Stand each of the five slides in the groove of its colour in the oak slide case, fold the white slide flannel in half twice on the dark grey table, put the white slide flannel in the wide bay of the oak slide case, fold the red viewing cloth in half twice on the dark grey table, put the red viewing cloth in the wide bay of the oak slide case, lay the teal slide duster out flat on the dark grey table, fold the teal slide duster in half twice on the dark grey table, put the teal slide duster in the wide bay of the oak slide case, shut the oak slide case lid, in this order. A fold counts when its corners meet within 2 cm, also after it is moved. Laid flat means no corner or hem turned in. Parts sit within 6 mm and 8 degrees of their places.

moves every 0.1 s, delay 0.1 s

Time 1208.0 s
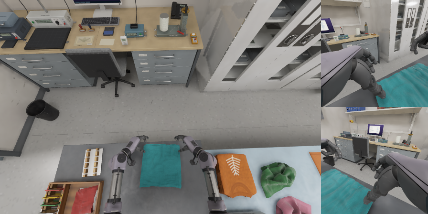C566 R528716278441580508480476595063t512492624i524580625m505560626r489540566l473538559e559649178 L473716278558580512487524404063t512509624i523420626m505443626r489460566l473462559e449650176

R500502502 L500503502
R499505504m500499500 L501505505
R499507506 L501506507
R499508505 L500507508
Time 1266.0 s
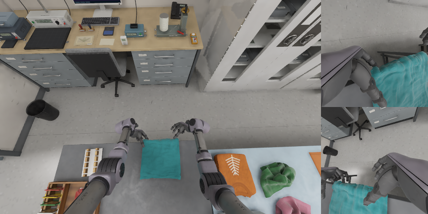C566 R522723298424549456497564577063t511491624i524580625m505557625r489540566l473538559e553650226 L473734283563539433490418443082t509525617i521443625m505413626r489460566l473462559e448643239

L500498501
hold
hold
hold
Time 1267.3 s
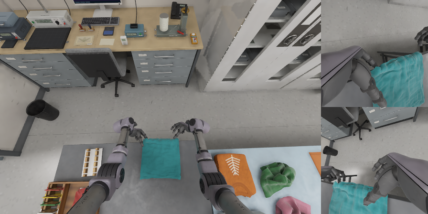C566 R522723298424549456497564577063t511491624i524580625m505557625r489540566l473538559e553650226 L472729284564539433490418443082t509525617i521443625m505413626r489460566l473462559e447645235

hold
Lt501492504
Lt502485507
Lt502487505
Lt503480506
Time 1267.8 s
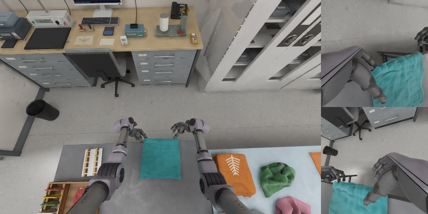C566 R522723298424549456497564577063t511491624i524580625m505557625r489540566l473538559e553650226 L472729284564539433490418443072t511515622i521443625m505413626r489460566l473462559e447645235

Lt503479505
Lt503480503
Lt502485501
Lt501490500
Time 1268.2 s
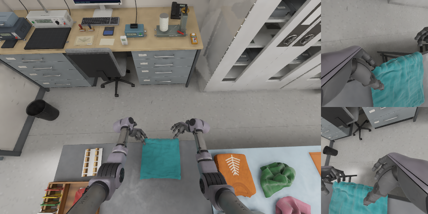C566 R522723298424549456497564577063t511491624i524580625m505557625r489540566l473538559e553650226 L472729284564539433490418443048t514491627i521443625m505413626r489460566l473462559e447645235

Lt501490500
Lt501490499
Lt501492499
Lt501494499
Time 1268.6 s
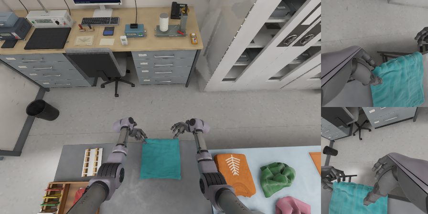C566 R522723298424549456497564577063t511491624i524580625m505557625r489540566l473538559e553650226 L472729284564539433490418443035t516478627i521443625m505413626r489460566l473462559e447645235

Lt501494499
L500498500t501495499
L499497501
L499497502
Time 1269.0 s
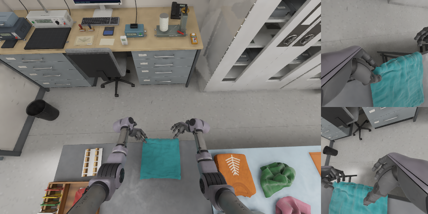C566 R522723298424549456497564577063t511491624i524580625m505557625r489540566l473538559e553650226 L472729284564539433490418443028t517471625i521443625m505413626r489460566l473462559e447645235

L498496502t500499499
L498496502
hold
hold
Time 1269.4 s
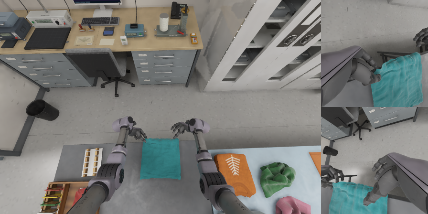C566 R522723298424549456497564577063t511491624i524580625m505557625r489540566l473538559e553650226 L471727285564539433490418443027t517470624i521443625m505413626r489460566l473462559e447646234

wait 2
Lt498513500
Lt497519501
Lt497522501
L500499500t498518500
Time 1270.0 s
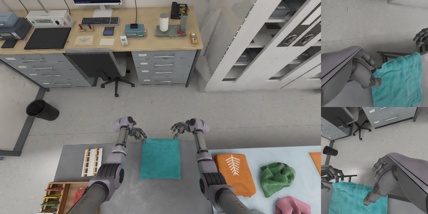C566 R522723298424549456497564577063t511491624i524580625m505557625r489540566l473538559e553650226 L471727285564539433490418443041t515484625i521443625m505413626r489460566l473462559e447646235

Lt498515499
L500500500t498513499
Lt498511499
Lt499511498
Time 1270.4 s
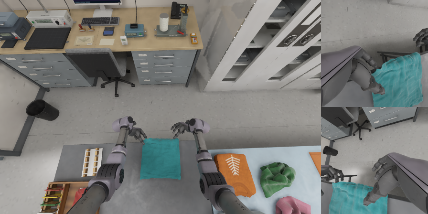C566 R522723298424549456497564577063t511491624i524580625m505557625r489540566l473538559e553650226 L471727285564539433490418443061t512505625i521443625m505413626r489460566l473462559e447646234

Lt499513496
Lt499510496
hold
hold
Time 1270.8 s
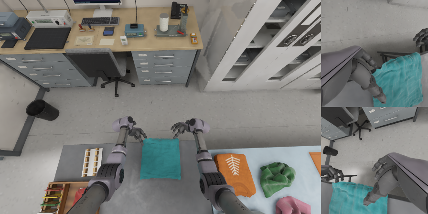C566 R522723298424549456497564577063t511491624i524580625m505557625r489540566l473538559e553650226 L471727285564539433490418443075t511518620i521443625m505413626r489460566l473462559e447646234

hold
hold
Lt500499501
hold
Lt499500500
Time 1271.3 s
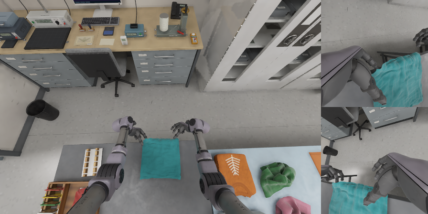C566 R522723298424549456497564577063t511491624i524580625m505557625r489540566l473538559e553650226 L471727285564539433490418443076t510519620i521443625m505413626r489460566l473462559e447646234

L500502500501499500500
L500506500502496500500t500501499
L501509500503495500500
L502511500
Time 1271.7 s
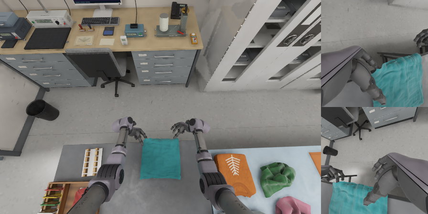C566 R522723298424549456497564577063t511491624i524580625m505557625r489540566l473538559e553650226 L471728285564540435491419442076t510519620i521443625m505413626r489460566l473462559e447646233

L503513500t500498501
L504514500
L503513498
L502510497t500501500
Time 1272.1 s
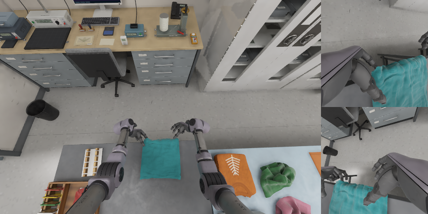C566 R522723298424549456497564577063t511491624i524580625m505557625r489540566l473538559e553650226 L472734285567541438493420440075t510518620i521443625m505413626r489460566l473462559e447645237

L501506496
L501503496t500502499
L501501496
L500499498
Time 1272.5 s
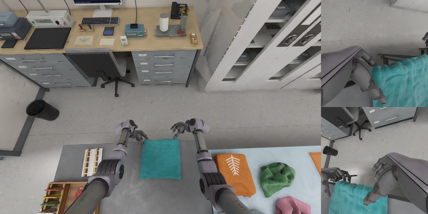C566 R522723298424549456497564577063t511491624i524580625m505557625r489540566l473538559e553650226 L473737284567541438493420440076t510519620i521443625m505413626r489460566l473462559e447644238

L500498499t500499500
Lt500499501
Lt500499501
hold
